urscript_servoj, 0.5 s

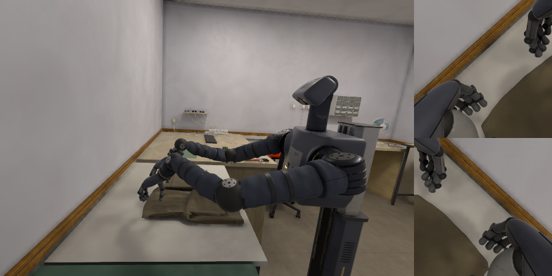R joints 59 24 -39 65 50 -69 3, 718 -192 83, -1 7 -100, 94 34 1, 51, tips 15 14 124, 21 80 125, 4 79 125, -13 80 122, -28 82 109. L joints 75 9 -76 62 47 -63 50, 704 -17 83, 0 -9 -100, -99 13 -1, 50, tips 15 -14 124, 21 -79 125, 4 -80 125, -13 -80 121, -28 -82 109. Torso joints 645. Base. Camera 452 770 532, 3 -98 -20, -100 -5 6
servoj([1.0318, 0.4249, -0.6842, 1.1345, 0.8693, -1.2001, 0.0498]) # right
rq_move(121) # right
set_thumb([0.015, 0.014, 0.124]) # right
set_index([0.021, 0.080, 0.125]) # right
set_middle([0.004, 0.079, 0.125]) # right
set_ring([-0.013, 0.080, 0.122]) # right
set_little([-0.028, 0.082, 0.109]) # right
servoj([1.3131, 0.1540, -1.3291, 1.0765, 0.8225, -1.0993, 0.8808]) # left
rq_move(121) # left
set_thumb([0.015, -0.014, 0.124]) # left
set_index([0.021, -0.079, 0.125]) # left
set_middle([0.004, -0.080, 0.125]) # left
set_ring([-0.013, -0.080, 0.121]) # left
set_little([-0.028, -0.082, 0.109]) # left
set_torso([0.645])
set_base([0.000, 0.000, 0.0000])

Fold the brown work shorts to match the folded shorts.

servoj([1.0797, 0.3669, -0.6924, 0.9899, 0.8614, -1.1661, 0.0044]) # right
rq_move(117) # right
set_thumb([0.015, 0.013, 0.124]) # right
set_middle([0.004, 0.080, 0.125]) # right
set_ring([-0.013, 0.081, 0.122]) # right
set_little([-0.028, 0.083, 0.109]) # right
servoj([1.3174, 0.0963, -1.3162, 0.9315, 0.8515, -1.0540, 0.7998]) # left
rq_move(119) # left
set_index([0.021, -0.080, 0.125]) # left
set_middle([0.004, -0.079, 0.125]) # left
set_ring([-0.013, -0.080, 0.122]) # left
set_little([-0.028, -0.083, 0.109]) # left
set_base([0.000, 0.000, 0.0001])
